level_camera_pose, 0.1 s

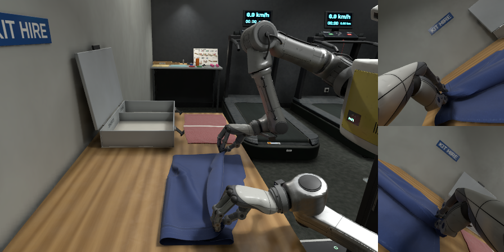R 143 434 919, -56 83 -3, -83 -56 -4, 0, tips 16 37 133, 25 51 135, 6 51 135, -11 51 131. L 78 434 504, -64 77 -3, 76 64 4, 0, tips 16 -35 134, 25 -51 135, 3 -51 136, -11 -50 131. Base. Camera 479, 1 34 94, 100 -2 0
R536608480444583497417444496000t500500500i500500500m500500500r500500500 L519609376436577497576564504000t500500500i500500500m500500500r500500500 B500500500

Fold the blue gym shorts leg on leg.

R537609480446584497416446496000t503530486i495483492m500490494r500499500 L520609376436577497576564504000t504467486i494517491m502509494r500499500
